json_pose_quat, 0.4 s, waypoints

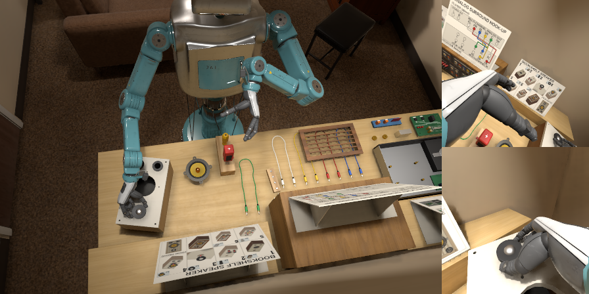R 650 -424 983, 58 34 -74, 50 -87 0, 36, tips 16 10 125, 16 77 125, 6 45 63. L 464 -7 1281, 47 -78 -42, -77 -59 24, 96, tips 15 12 123, 21 -106 124, 4 -106 125. Base. Camera 922 -167 2238, -37 9 -92, 15 99 4
{"right": {"position": [0.650, -0.424, 0.983], "rotation": [0.094, -0.901, -0.241, -0.350], "gripper": 0.036, "thumb": [0.016, 0.010, 0.125], "index": [0.016, 0.077, 0.125], "middle": [0.006, 0.045, 0.063]}, "left": {"position": [0.464, -0.007, 1.281], "rotation": [0.324, 0.782, -0.315, 0.429], "gripper": 0.096, "thumb": [0.015, 0.012, 0.123], "index": [0.021, -0.106, 0.124], "middle": [0.004, -0.106, 0.125]}, "base": [0.000, 0.000, 0.000]}

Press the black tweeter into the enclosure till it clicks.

{"right": {"position": [0.650, -0.424, 0.981], "rotation": [0.095, -0.902, -0.240, -0.347], "gripper": 0.041, "thumb": [0.017, 0.006, 0.125], "index": [0.016, 0.082, 0.126], "middle": [0.006, 0.044, 0.063]}}
